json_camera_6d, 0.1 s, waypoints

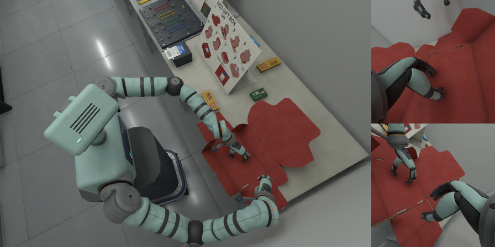R 297 254 819, 6 33 94, 55 -80 24, 44, tips 12 11 105, 18 67 105, 4 68 105. L 256 168 983, 14 61 78, -90 -25 36, 42, tips 13 -13 101, 18 -67 105, 3 -68 106. Base. Camera 1859, -11 -38 -92
{"right": {"position": [0.297, 0.254, 0.819], "rotation": [-0.831, -0.506, 0.230, 0.552, -0.797, 0.244], "gripper": 0.044, "thumb": [0.012, 0.011, 0.105], "index": [0.018, 0.067, 0.105], "middle": [0.004, 0.068, 0.105]}, "left": {"position": [0.256, 0.168, 0.983], "rotation": [-0.411, 0.752, -0.515, -0.900, -0.247, 0.358], "gripper": 0.042, "thumb": [0.013, -0.013, 0.101], "index": [0.018, -0.067, 0.105], "middle": [0.003, -0.068, 0.106]}, "base": [0.000, 0.000, 0.000]}

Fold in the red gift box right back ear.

{"right": {"position": [0.315, 0.252, 0.825], "rotation": [-0.695, -0.661, 0.282, 0.716, -0.671, 0.193], "gripper": 0.044, "thumb": [0.012, 0.011, 0.105], "index": [0.018, 0.067, 0.105], "middle": [0.004, 0.067, 0.105]}, "left": {"position": [0.256, 0.171, 0.989], "rotation": [-0.412, 0.752, -0.514, -0.899, -0.244, 0.363], "gripper": 0.053, "thumb": [0.011, -0.002, 0.102], "index": [0.018, -0.069, 0.106], "middle": [0.003, -0.067, 0.106]}, "base": [0.000, 0.000, 0.001]}
